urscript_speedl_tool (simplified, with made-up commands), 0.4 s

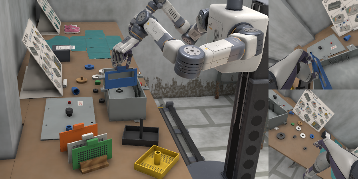R 51 535 2047, 0 100 0, -98 0 -18, 96, tips 15 -12 123, 21 106 124, 4 106 125, -13 107 122, -28 104 102. L -42 532 1453, 0 100 0, 92 0 38, 21, tips 14 -22 124, 14 -71 125, 6 -45 63, -10 -43 56, -22 -42 51. Base. Camera 752, 1 40 92, 100 -3 0

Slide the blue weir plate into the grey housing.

right: speedl(in_tool([0.000, 0.000, 0.000, 0.00, 0.00, 0.00]), a=5)
right: rq_move(0)
right: set_thumb([0.000, 0.000, 0.000])
right: set_index([0.000, 0.000, 0.000])
right: set_middle([0.000, 0.000, 0.000])
right: set_ring([0.000, 0.000, 0.000])
right: set_little([0.000, 0.000, 0.000])
left: speedl(in_tool([0.065, 0.056, 0.021, 0.00, -0.02, 0.04]), a=5)
left: rq_move(241)
left: set_thumb([0.000, 0.000, 0.000])
left: set_index([0.000, 0.000, 0.000])
left: set_middle([0.000, 0.000, 0.000])
left: set_ring([0.000, 0.000, 0.000])
left: set_little([0.000, 0.000, 0.000])
set_base([0.000, 0.000, 0.000])
